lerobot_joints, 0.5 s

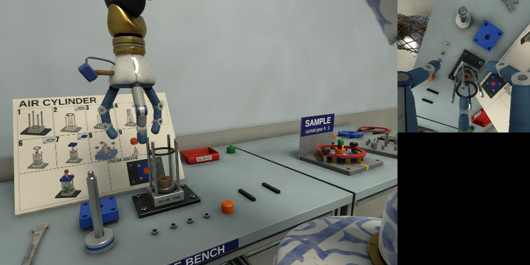R joints -7 24 28 91 -11 68 42, 477 219 1043, 0 1 -100, 100 -9 0, 85, tips 0 -52 147, 43 25 147, -43 25 147. Torso joints 528. Base. Camera 25 334 1126, 85 -49 -20, -51 -86 -4
{"j1.pos": -6.7, "j2.pos": 23.7, "j3.pos": 27.6, "j4.pos": 91.3, "j5.pos": -11.3, "j6.pos": 67.6, "j7.pos": 41.7, "grip.pos": 60, "thumb_x.pos": 0.0, "thumb_y.pos": -51.8, "thumb_z.pos": 146.8, "index_x.pos": 43.0, "index_y.pos": 25.0, "index_z.pos": 146.8, "middle_x.pos": -43.2, "middle_y.pos": 25.1, "middle_z.pos": 146.7, "t1.pos": 527.7, "forward.pos": 0.0, "left.pos": 0.0, "turn_left.pos": 0.0}

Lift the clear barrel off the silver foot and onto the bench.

{"j1.pos": 0.0, "j2.pos": 24.6, "j3.pos": 25.2, "j4.pos": 92.1, "j5.pos": -11.1, "j6.pos": 65.8, "j7.pos": 32.9, "grip.pos": 52, "thumb_x.pos": 0.0, "thumb_y.pos": -48.2, "thumb_z.pos": 147.3, "index_x.pos": 41.2, "index_y.pos": 23.9, "index_z.pos": 147.0, "middle_x.pos": -41.3, "middle_y.pos": 24.1, "middle_z.pos": 146.9, "t1.pos": 527.7, "forward.pos": -0.1, "left.pos": 0.0, "turn_left.pos": 0.0}
